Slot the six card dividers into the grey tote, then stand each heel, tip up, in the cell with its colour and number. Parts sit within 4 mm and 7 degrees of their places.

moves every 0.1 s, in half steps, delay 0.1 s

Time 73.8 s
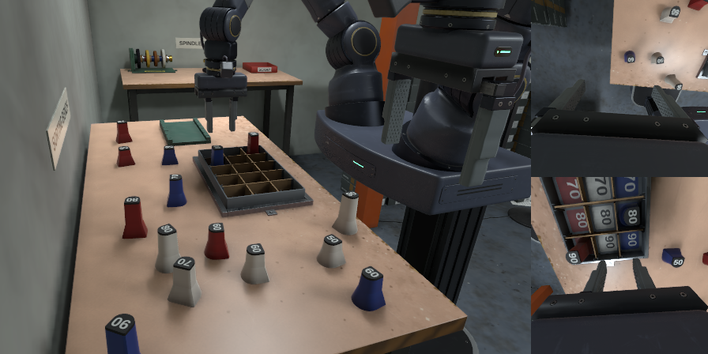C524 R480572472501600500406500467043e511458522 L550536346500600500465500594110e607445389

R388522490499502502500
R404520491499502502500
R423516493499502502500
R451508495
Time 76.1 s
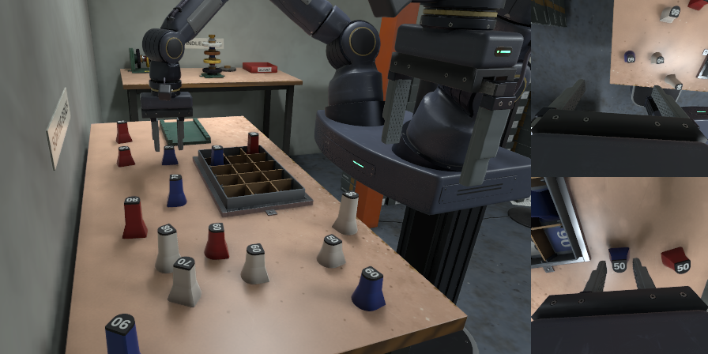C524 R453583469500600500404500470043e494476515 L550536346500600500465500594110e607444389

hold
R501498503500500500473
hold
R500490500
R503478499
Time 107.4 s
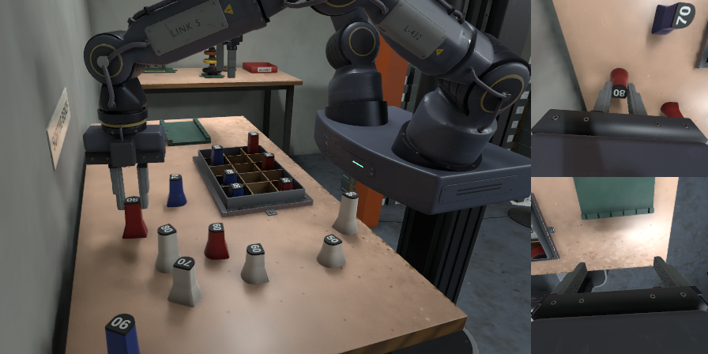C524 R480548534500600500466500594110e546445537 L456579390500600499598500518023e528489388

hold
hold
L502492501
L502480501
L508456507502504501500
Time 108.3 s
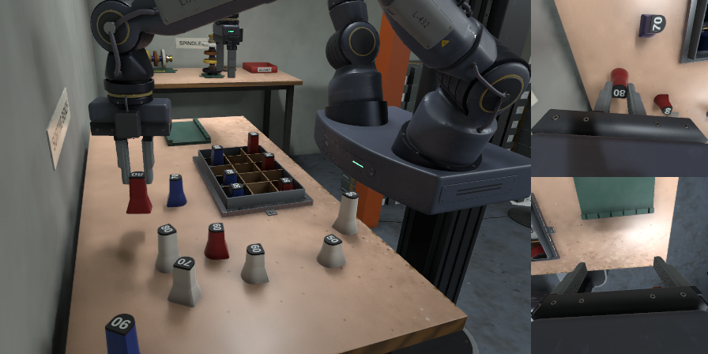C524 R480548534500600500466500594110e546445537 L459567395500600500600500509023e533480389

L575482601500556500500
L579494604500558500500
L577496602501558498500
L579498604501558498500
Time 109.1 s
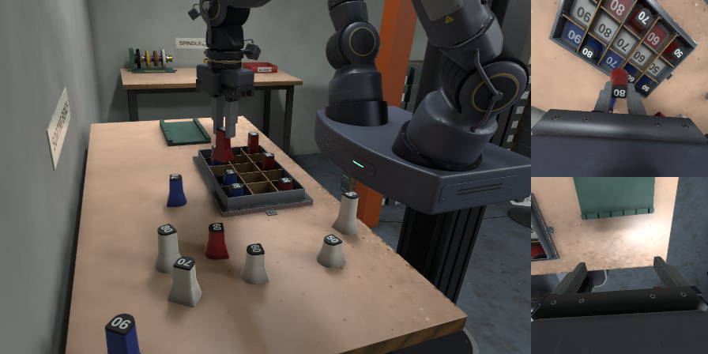C524 R480548534500600500466500594110e546445537 L491561439500600499573500431023e544462398

L573502594502554501500
L560516577502544501500
L542530555501530498500
L524532531501518498500
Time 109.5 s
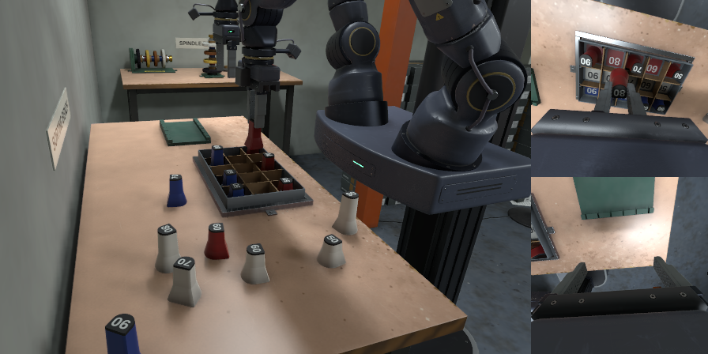C524 R480548534500600500466500594110e546445537 L505563459500600499542500409023e544461406

L511524512
L504512499
hold
hold
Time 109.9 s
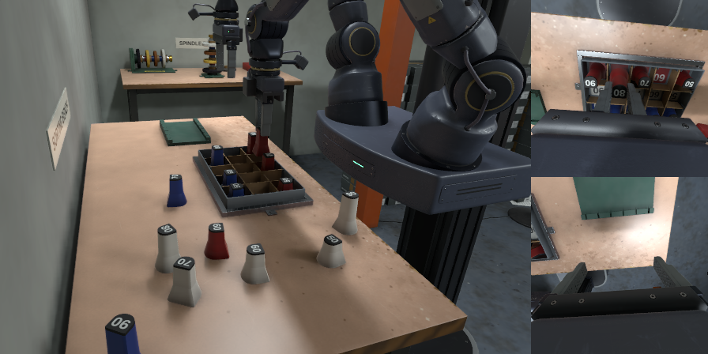C524 R480548534500600500466500594110e546445537 L508568463500600499534499406023e540463409

hold
L498502499
L496510499
L498520499
L501528498
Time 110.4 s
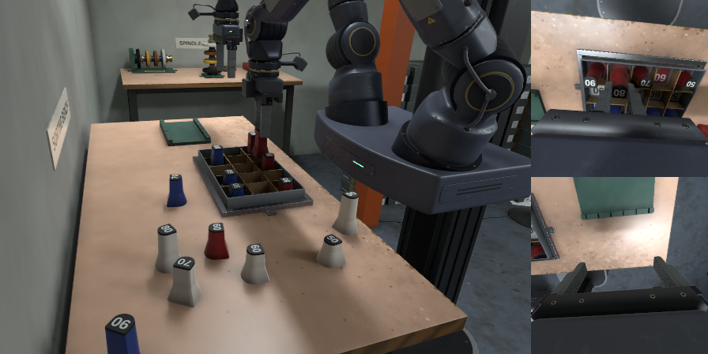C524 R480548534500600500466500594110e546445537 L507569463501600499534499406023e540464409

L501530498499500502500
L501530498
L502520501
L503512499500500500510
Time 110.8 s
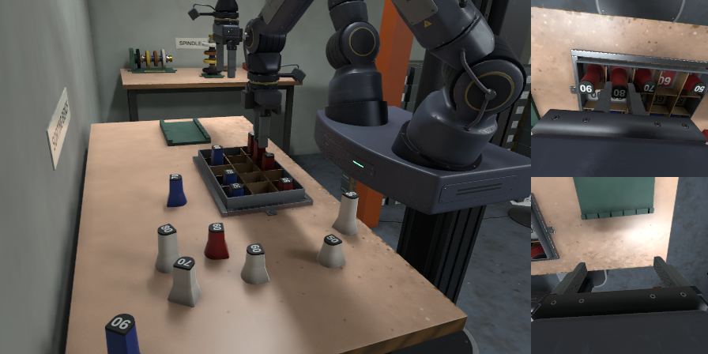C524 R480548534500600500466500594110e546445537 L507576463500600499534499406023e537467411

L503504499
hold
hold
hold
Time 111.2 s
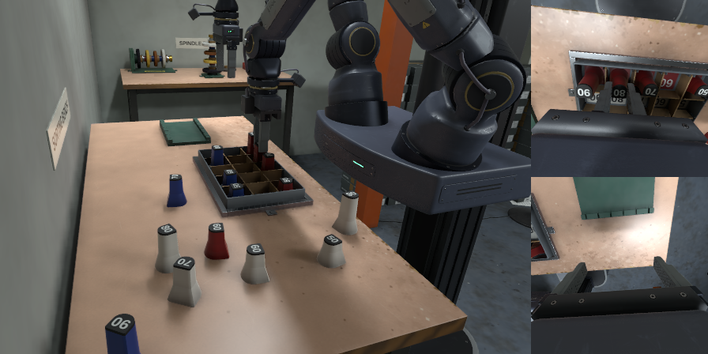C524 R480548534500600500466500594110e546445537 L507578463500600499534499406023e536468412

hold
hold
L501490498
L501478498
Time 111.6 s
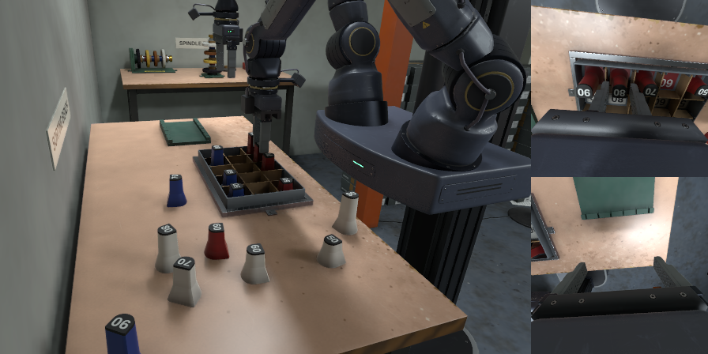C524 R480548534500600500466500594110e546445537 L507578463500600499534499406033e536467411

L503464499
L501458496500498500509
L492468487502488501500
L479486474500478500500
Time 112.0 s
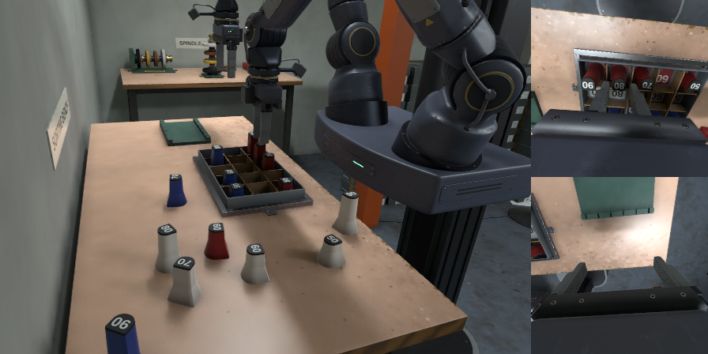C524 R480548534500600500466500594110e546445537 L507571462500600499535499406033e539465410

L460496454500460500500
L446498437500444500500
L433498420500432500500
L429500417500430500500
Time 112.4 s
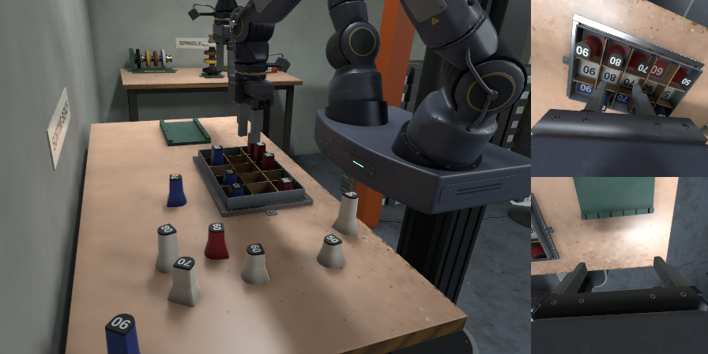C524 R480548534500600500466500594110e546445537 L499569453500600500560500420042e540464405

L428502417499428502500
L428502415499426502500
L428506415499426502500
L429510417500430500500
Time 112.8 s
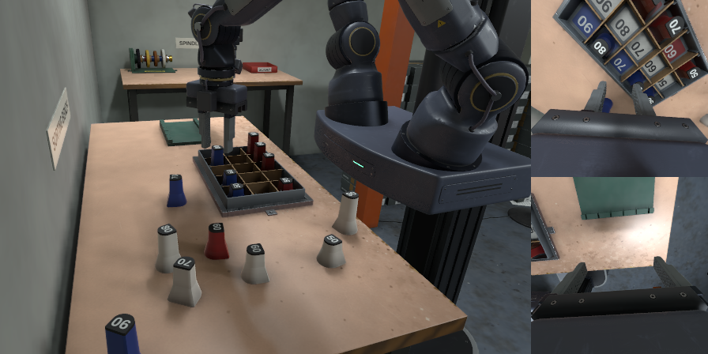C524 R480548534500600500466500594110e546445537 L483570435500600500593500463042e538467401

L440514431500438500500
L456514446499454502500
L473508466499470502500
L487504481499484502500
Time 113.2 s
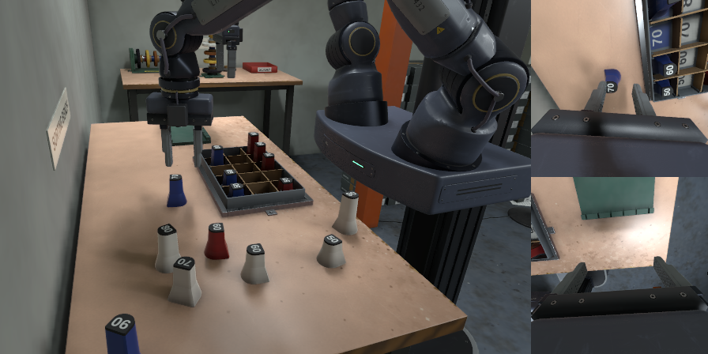C524 R480548534500600500466500594110e546445537 L470573420500600500600500507042e534474399

L495500494
L501500498500500500500
hold
hold
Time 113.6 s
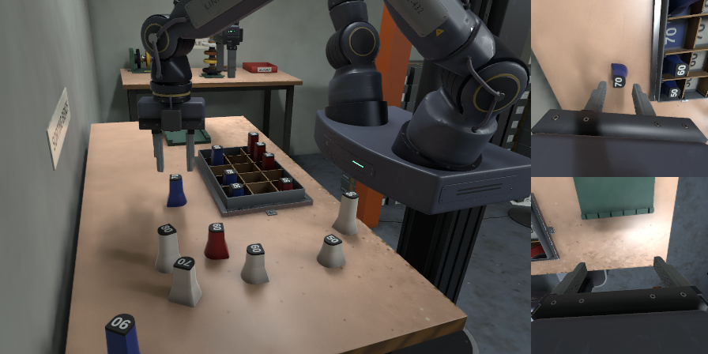C524 R480548534500600500466500594110e546445537 L468573418500600500599500515042e533475398

L501508503500498500500
L501518504502494501500
L501526503502494501500
L502526501
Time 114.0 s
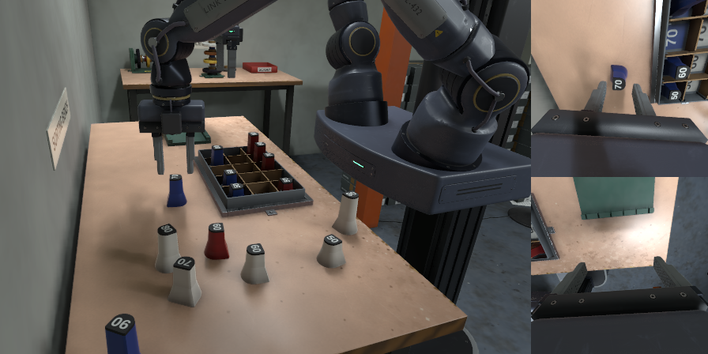C524 R480548534500600500466500594110e546445537 L468575418500600500599500516042e532476399

L502520501499498502500
L503514499
L501506498500500500500
hold
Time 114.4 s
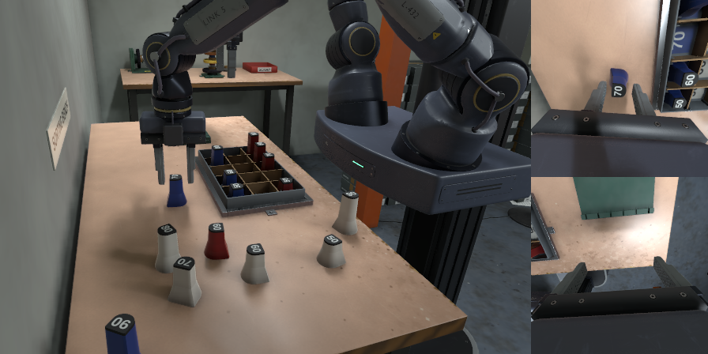C524 R480548534500600500466500594110e546445537 L468580418500600500598500518042e530478399

hold
L502498501500500500460
L502498501500500500460
L502498501500500500460
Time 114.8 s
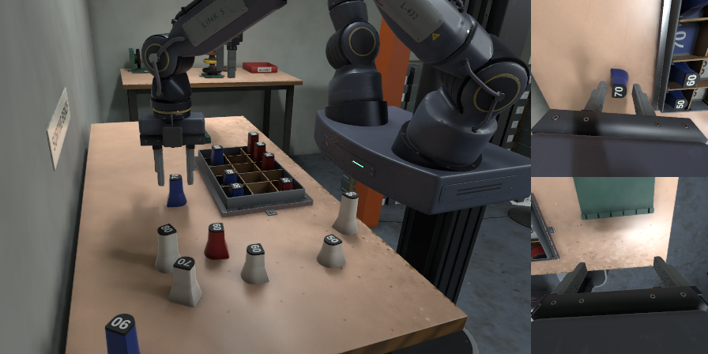C524 R480548534500600500466500594110e546445537 L467581418500600500598500518042e530479399

L503498499500500500465
hold
hold
hold
L502494501
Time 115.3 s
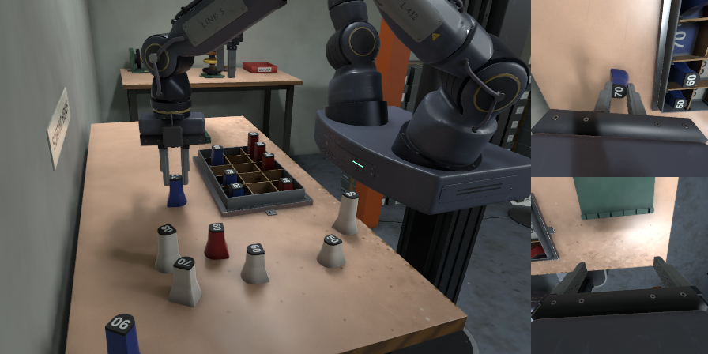C524 R480548534500600500466500594110e546445537 L467581418500600500598500518023e530479399

L502488501
L505476504
L513466510499498502500
L529460528500494500500
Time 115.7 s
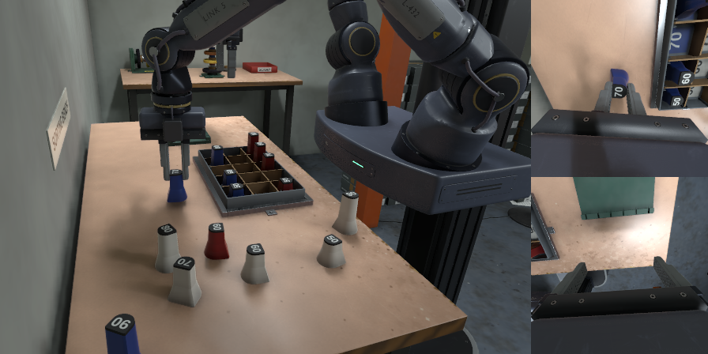C524 R480548534500600500466500594110e546445537 L468577419500600500598500519023e531477399

L546458548500490500500
L561468565500486500500
L570480576500484500500
L564492570500486500500
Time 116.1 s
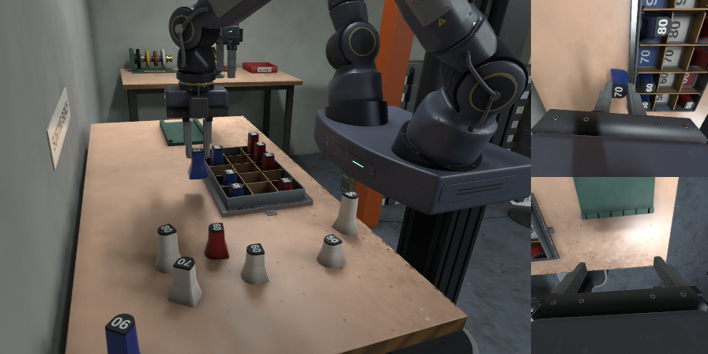C524 R480548534500600500466500594110e546445537 L478570431499600500596500527023e537468403

L554500557500488500500
L535502534501492498500
L518502516
L507502504
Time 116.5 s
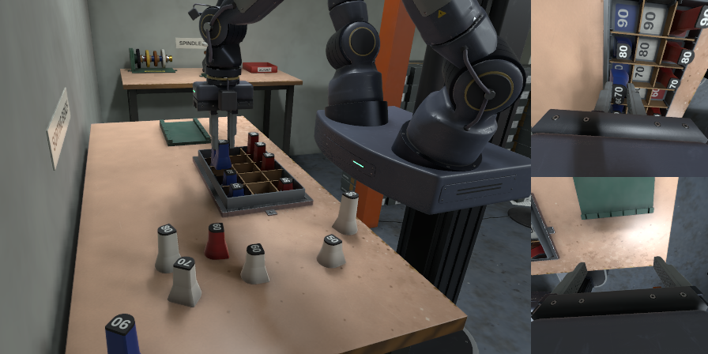C524 R480548534500600500466500594110e546445537 L488570442500600500594500534023e541463410

hold
L503498499
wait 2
L501504498
L499510497
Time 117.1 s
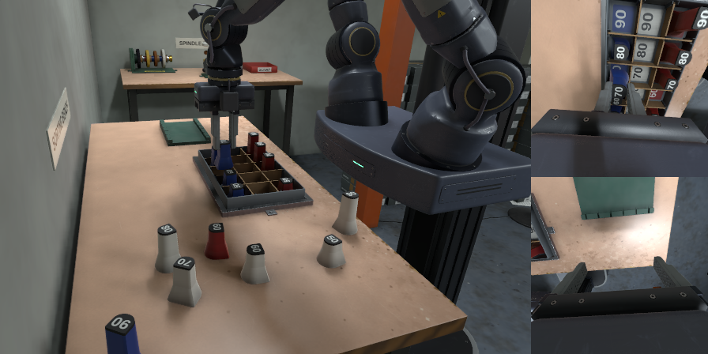C524 R480548534500600500466500594110e546445537 L488570442500600500594500534023e541463410

L499520497501498503500
L500528500
L503532499500500500500
L503528499
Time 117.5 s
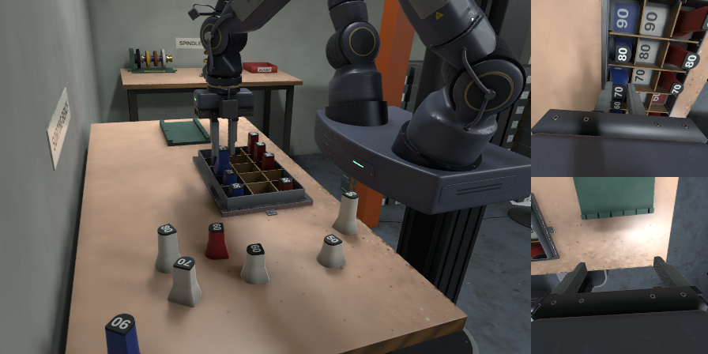C524 R480548534500600500466500594110e546445537 L488575442499600501594500535023e539465411

L503520499
L502512501500500500510
L502506501
hold
